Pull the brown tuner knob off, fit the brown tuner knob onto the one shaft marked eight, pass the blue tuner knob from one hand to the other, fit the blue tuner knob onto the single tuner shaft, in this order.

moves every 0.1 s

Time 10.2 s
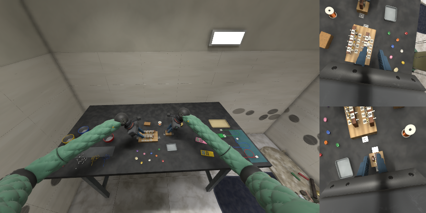C539 R520679392451587498496500600023e622655295 L472669374559581503505500400032e348635285

hold
hold
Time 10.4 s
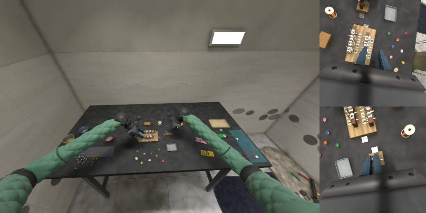C539 R520679392451587498496500600007e622655295 L472669374559581503505500400032e348635284

hold
hold
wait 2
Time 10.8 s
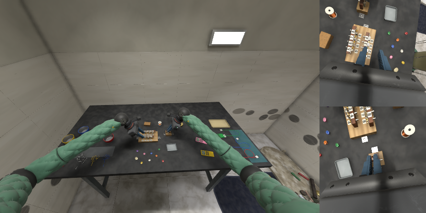C539 R520679392451587498496500600006e622655294 L472669374559581503505500400032e348635284

R501497498
R501496498
R501493498
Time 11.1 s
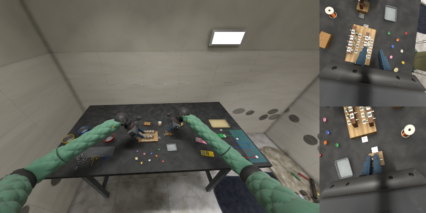C539 R520678392451587498496500600006e622654294 L472669373559581503505500400032e348635284

R500490498
R500488498
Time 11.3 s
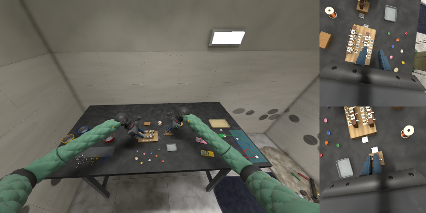C539 R519677392451587498496500600006e623654295 L472669373559581503505500400032e348635284

R499487498e494500505
R492486499
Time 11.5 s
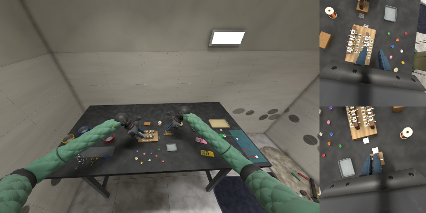C539 R519674392450587498496500600006e622654296 L472669374559581504505500400032e348635285

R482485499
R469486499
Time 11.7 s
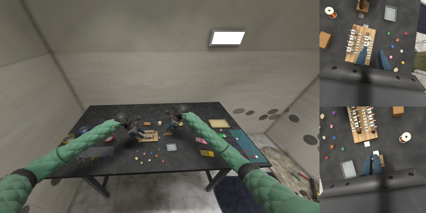C539 R515671392450587498496500600006e620654298 L472669374559581503505500400032e348635285

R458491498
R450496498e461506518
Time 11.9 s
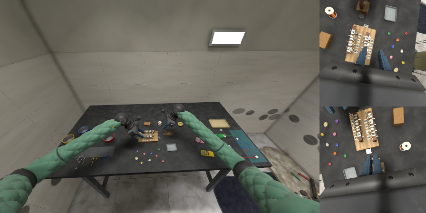C539 R509669392450587498496500600006e614654302 L472669374559581503505500400032e348636285

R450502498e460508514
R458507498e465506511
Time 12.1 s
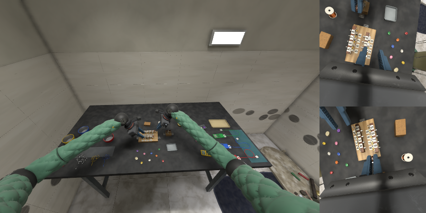C539 R498670392451587498496500600006e606656305 L472669374559581503505500400032e349635285

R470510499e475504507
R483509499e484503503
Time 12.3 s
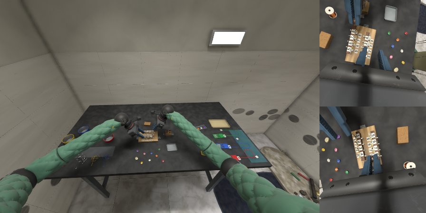C539 R488672392451587498496500600006e601657306 L472669374559581503505500400032e349635284

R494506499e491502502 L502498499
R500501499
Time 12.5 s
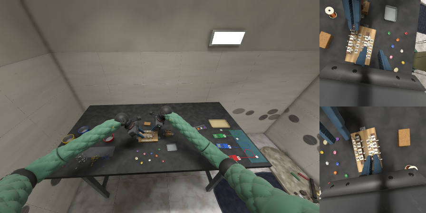C539 R486674392451587498496500600006e600658306 L472669374559581504505500400032e349635285

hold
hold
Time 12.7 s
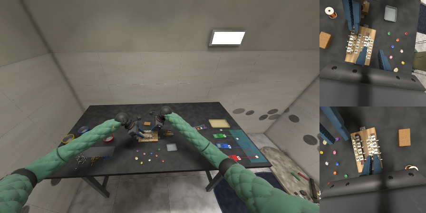C539 R486674392450587498496500600006e599658306 L472669374559581503505500400032e349635285

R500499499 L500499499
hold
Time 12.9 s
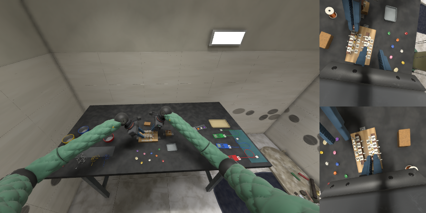C539 R486674392451587498496500600006e599658306 L472669374559581503505500400032e349635285

hold
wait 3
R501499499
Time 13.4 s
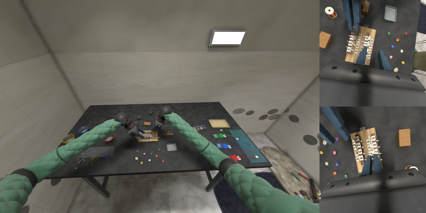C539 R486674392451587498496500600006e599658306 L472669374559581503505500400032e349635285

R501500499
R502502499500499501500
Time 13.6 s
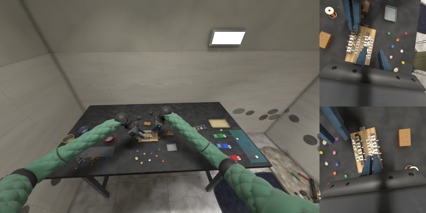C539 R486675392450587498496500600006e599658306 L472669374559581503505500400032e349635285

R502503499
R501503500
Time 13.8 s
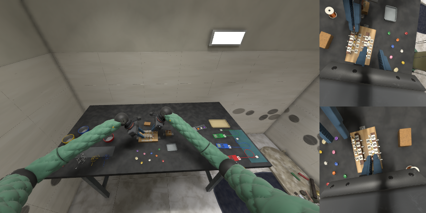C539 R486676392450586497495500600006e600658305 L472669374559581503505500400032e349635285

R501502499
R501502499
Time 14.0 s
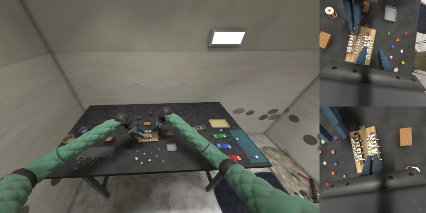C539 R486676392450587497495500600006e600658305 L472669374559581503505500400032e349635285

R501503499
hold
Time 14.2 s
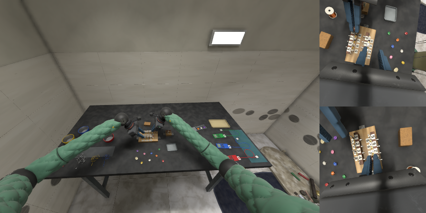C539 R486677392450586497495500600006e600658305 L472669374559581503505500400032e349635285

R500502499
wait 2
R500503499500500500506
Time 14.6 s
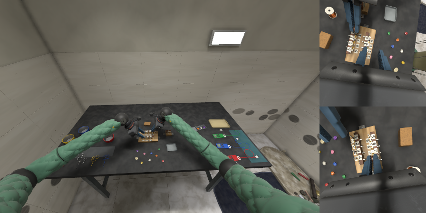C539 R486677392450586497495500600006e600658305 L472669374559581503505500400032e349636285

R501504499
R501505499
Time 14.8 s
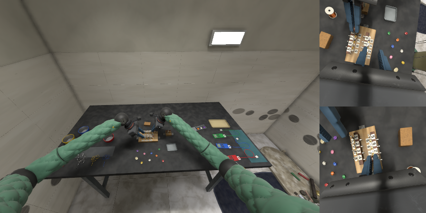C539 R486677392449586498495500600007e600658305 L472669374559581504505500400032e349636285

R501506499
R501507499
